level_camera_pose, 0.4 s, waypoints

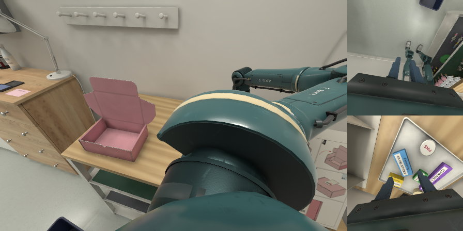R 305 423 503, 18 98 -4, -42 12 90, 64. L -484 380 -168, 23 97 -7, 34 -1 94, 26. Base. Head -66 39. Camera 1402, 0 63 78, 100 0 0
R576606376518598496458512590064 L379595208523597493534499594026 B500500500 E500500

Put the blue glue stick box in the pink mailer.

R578610373519598496448514584064
